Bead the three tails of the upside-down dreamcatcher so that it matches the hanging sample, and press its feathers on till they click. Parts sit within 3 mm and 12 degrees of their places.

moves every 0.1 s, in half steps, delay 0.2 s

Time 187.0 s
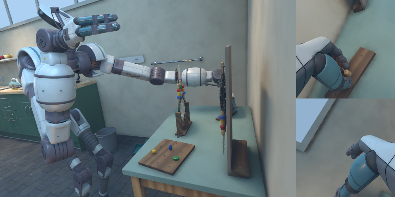C515 R475478398599497514514509401119t521486652i530630654m506630655e389589426 L620617542500600500476500597027t521466653i529418655m506418655e511551600

hold
L498500500t500498500i500502500m500502500
Lt500495500i500505500m500505500
Lt500495500i500505500m500505500
Lt500495500i500506500m500506500
Lt500495500i500506500m500506500
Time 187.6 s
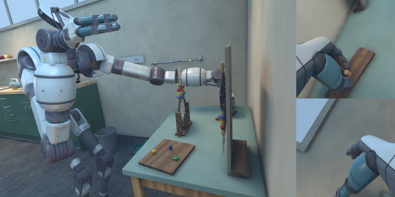C515 R475478398599497514514509401119t521486652i530630654m506630655e389589426 L619617542500600500476500597021t521463653i529421655m506421655e511551601

Lt500495500i500506500m500506500
Lt500495500i500501500m500506500
Lt500500499m500506500
Lt500500499m500506499
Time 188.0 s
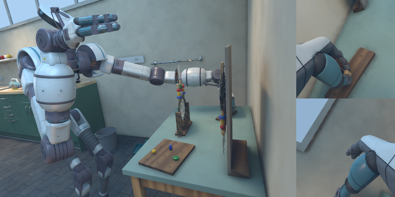C515 R475478398599497514514509401119t521486652i530630654m506630655e389589426 L619617542500600500476500597011t521458654i529426655m506428655e511551601

Lt500495499i500506499m500501499
Lt501487497i500510497m500501498
Lt502480494i500514495m500502498
Lt503480493i500514495m500504498
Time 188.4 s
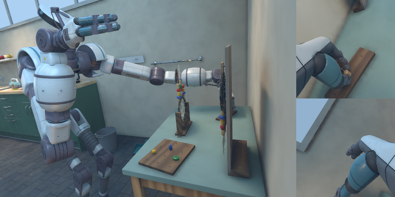C515 R475478398599497514514509401119t521486652i530630654m506630655e389589426 L619617542500600500476500597007t521458653i529426655m506434654e511551601

Lt504482494i499515495
hold
Lt505484495i499516494
hold
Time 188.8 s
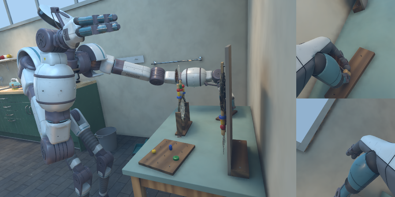C515 R475478398599497514514509401119t521486652i530630654m506630655e389589426 L619617542500600500476500597001t519453652i530427655m506437652e511551601

L500498500
L500484500
L500466500
L500448500t506484495
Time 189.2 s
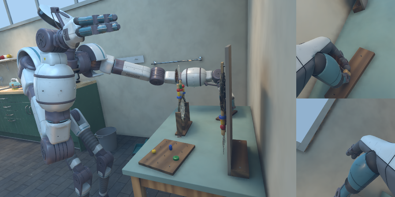C515 R475478398599497514514509401119t521486652i530630654m506630655e389589426 L619617542500600500476500597001t519453652i531427655m506437652e511551601

L498438499
L487436497500498500500
L472438495500494500500
L448438490500488500500e479504582
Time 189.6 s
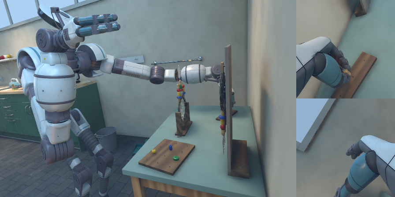C515 R475478398599497514514509401119t521486652i530630654m506630655e389589426 L619607542500600500476500597001t519453652i531427655m506437652e511549604

L428434485499484502500t507484495
L413432483499482502500
L408430480498482500500
L408430480498482500500
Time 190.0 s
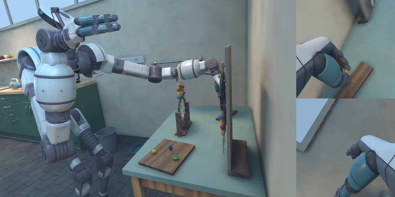C515 R475478398599497514514509401119t521486652i530630654m506630655e389589426 L610594540501600501469499595001t519453653i531427655m506437652e507549620

L411432481499480502500
L413432481499480502500
L412430479499482502500
L410430479499482502500
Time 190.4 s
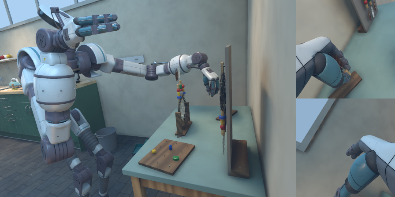C515 R475478398599497514514509401119t521486652i530630654m506630655e389589426 L591579536501600501456500590001t520453653i531427655m506437652e501546637

L411430481499480502500t507483494e490466535
L413430481499480502500
L413430483500482502500
L413432481500482502500
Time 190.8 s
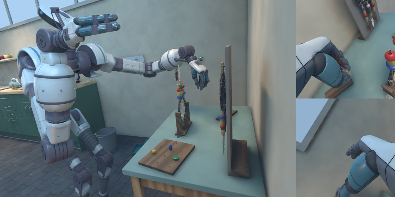C515 R475478398599497514514509401119t521486652i530630654m506630655e389589426 L572565532501600500444500583001t520453653i531427655m506437652e498540646

L419434483500482502500
L438450485499486502500
L458468490500492502500
L480484495t508484495i498517494
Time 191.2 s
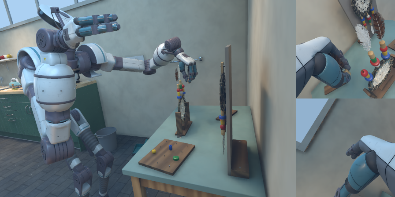C515 R475478398599497514514509401119t521486652i530630654m506630655e389589426 L554550528501600500433500574001t520453653i531426655m506437652e498535649

hold
hold
hold
hold
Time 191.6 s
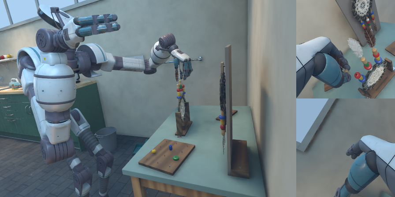C515 R475478398599497514514509401119t521486652i530630654m506630655e389589426 L549546527500600500430500572002t523454653i529426656m506437652e499535648

L495502497498500500500
L493504496
L490504494498500499500t504483494
L492504494
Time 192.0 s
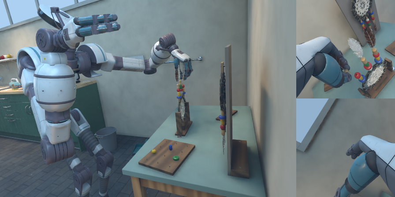C515 R475478398599497514514509401119t521486652i530630654m506630655e389589426 L548546527500600500430500572002t523454653i529426656m506437652e499535648

L492504494
L490504494
L490504494498500499500
L495506495
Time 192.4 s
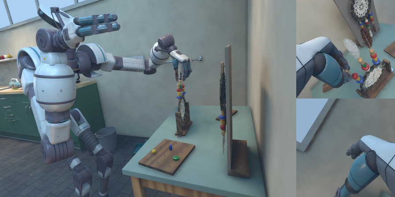C515 R475478398599497514514509401119t521486652i530630654m506630655e389589426 L547547526501600499430501572002t523454653i529426656m506437652e498535648

L499506496
L501506498
L504508499t503483494
L504508499
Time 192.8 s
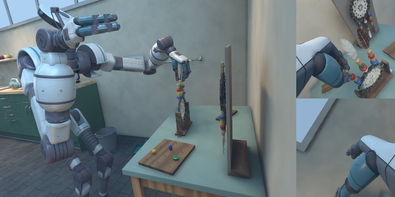C515 R475478398599497514514509401119t521486652i530630654m506630655e389589426 L545548525501600498430503572002t523454653i529426656m506437652e498536648

L504506499
L502506500
L500510500
L500510500
